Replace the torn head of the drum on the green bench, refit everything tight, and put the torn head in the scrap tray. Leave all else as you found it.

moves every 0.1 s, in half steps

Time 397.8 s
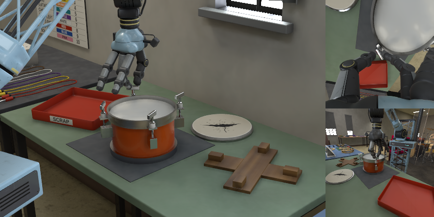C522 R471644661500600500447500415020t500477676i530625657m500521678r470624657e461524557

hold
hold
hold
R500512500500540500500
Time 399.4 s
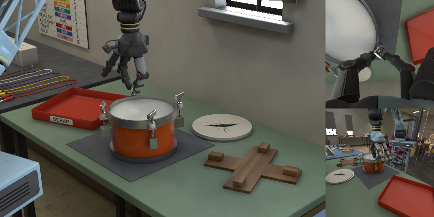C522 R471647661499600500447500585021t500476676i530625657m500521678r470624657e440517567

R500500498500602500500
R500500500500604500500t500501500
R498500500500604500500
R498500500500602500500
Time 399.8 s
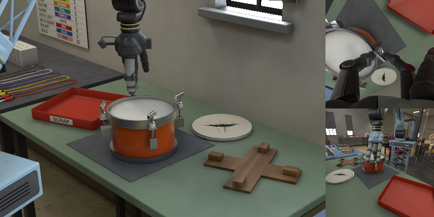C522 R471647661499600500508500600021t500476676i530625657m500521678r470624657e432516571

R500500500500602500500
R500500500500604500500
R500496500500574498500t500502499
R500484500500500498500
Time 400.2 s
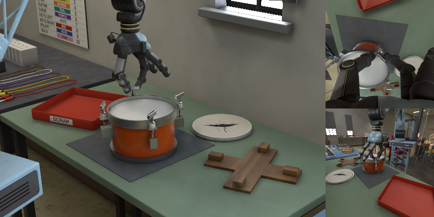C522 R471647661500600500574500568021t500477676i530625657m500521678r470624657e425516574

R500472500500432500500
R502466500500402500500
R502468498500396500500t500500501
R500480500498396500500t500499500
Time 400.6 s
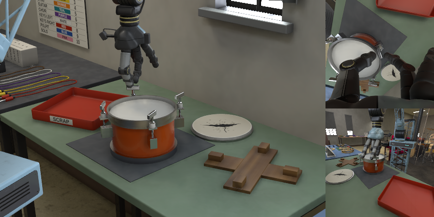C522 R471642661500600500535500593019t500478675i530625657m500521678r470624657e430514569

R500490500498398500500
R500500500500398500500
R500500500500398500500
R502500498500398500500
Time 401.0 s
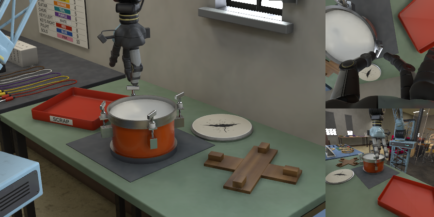C522 R470640661500600500457500590020t500477676i530625657m500521678r470624657e437514566

R502500500500398500500
R500500500500398500500
R500498500500398500500
R500502500498400500500
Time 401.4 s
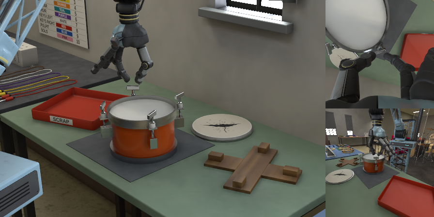C522 R470640661500600500408500540020t500477676i530625657m500521678r470624657e444516562

R500502500498400500500
R500500500500398500500
R500498500500398500500e545516481
R500500500500398500500
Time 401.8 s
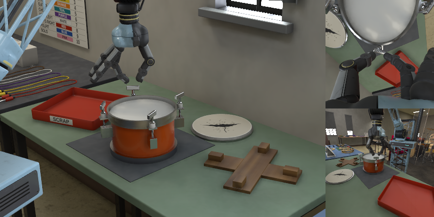C522 R470640661501600500405500470020t500477676i530625657m500521678r470624657e452518559

R500512500500398502500
R500526500500398502500
R500534500500440500500
R500534500500516500500
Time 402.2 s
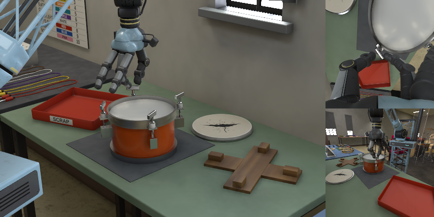C522 R471644661500600500440500420020t500477676i530625657m500521678r470624657e460523558

R498522500500576500500
R498510500500600500500
R500502500500604500500
R500500498500604500500
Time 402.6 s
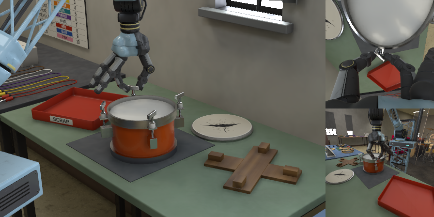C522 R471647661500600500405500467021t500477676i530625657m500521678r470624657e454522561

R500500500500602500500
R500500498500602500500
R500500500500602500500t500501500
R500498500500602500500
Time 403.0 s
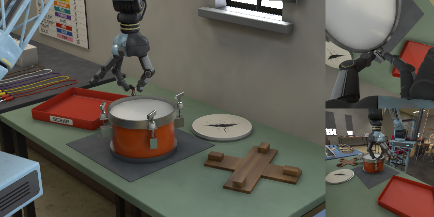C522 R471647661500600500404500529021t500477676i530625657m500521678r470624657e446519564

R500500500500602500500
R500500498500602500500
R498498498500580500500t500502500
R498500500500542500500
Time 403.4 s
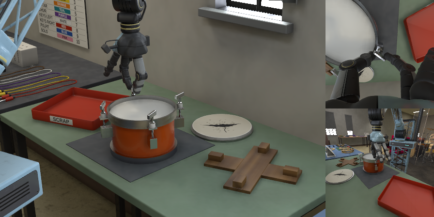C522 R471647661500600500450500587022t500476676i530625657m500522678r470624657e439517568

hold
R500500500500502500500
hold
Rm500498500
Rt500503500
R498500500500510500500
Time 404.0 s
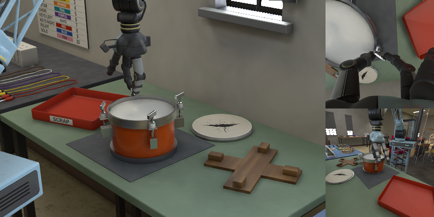C522 R471647661500600500455500589022t500476676i530625657m500522679r470624657e439517568

R498500500500518500500m500497499
R498500500500516500500t500503499
hold
hold
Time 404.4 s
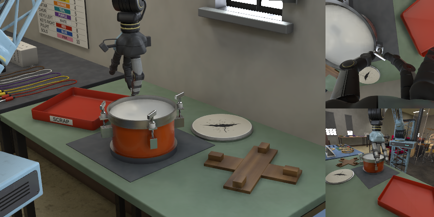C522 R471647661500600500462500592023t500476677i530625657m500522679r470624657e438517568

R498500500500514500500t500504498m500495498
R498500500500522500500t500505498
R498500500500520500500
Rt500506498m500494498
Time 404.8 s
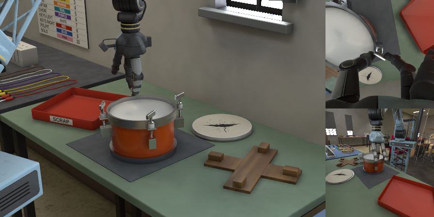C522 R471647661500600500467500594025t500475677i530625657m500523679r470624657e437517569

Rm500494498
Rt500507498m500493498
Rt500507497
R496492501500490500500t500508497
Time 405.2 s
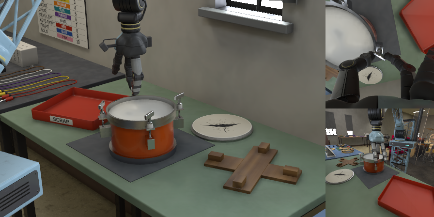C522 R471647661500600500468500595024t500475676i530625657m500523678r470624657e437517569

R496480501500456500500m500492498
R496462499500446500500t500508497
R499444494500466500500t500508497
R501430492500488500500t500503499m500499499
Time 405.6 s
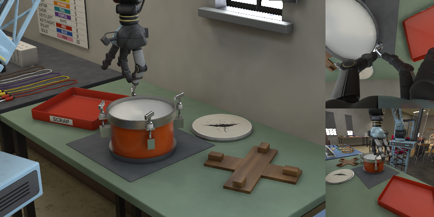C522 R470641661500600500443500582011t500481674i530625657m500516677r470624657e439515565

R504410489500494500500t500497501m500504501
R510412468500486500500t500495502m500505501
R518440432500474500500
R527476402498464500500m500502501
